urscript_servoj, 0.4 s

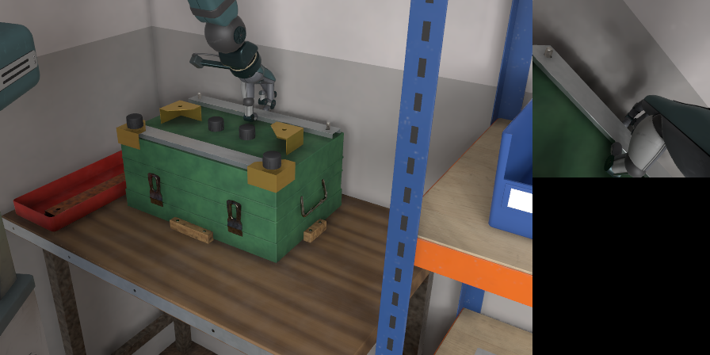R joints 34 67 87 -11 -7, 591 -340 168, -4 -7 -100, 89 -47 0, 19, tips 17 23 107, 17 70 108, 6 45 62. Torso joints 794. Base. Camera -583 -465 634, 88 9 -46, 9 -100 -1
servoj([0.5867, 1.1619, 1.5197, -0.1911, -0.1285])
rq_move(203)
set_thumb([0.017, 0.023, 0.107])
set_index([0.017, 0.070, 0.108])
set_middle([0.006, 0.045, 0.062])
set_torso([0.794])
set_base([0.000, 0.000, 0.0000])

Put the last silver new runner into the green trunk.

servoj([0.5883, 1.1613, 1.5197, -0.1896, -0.1287])
rq_move(169)
set_thumb([0.015, 0.014, 0.108])
set_index([0.016, 0.079, 0.108])
set_middle([0.006, 0.044, 0.067])
set_base([0.000, 0.000, -0.0003])
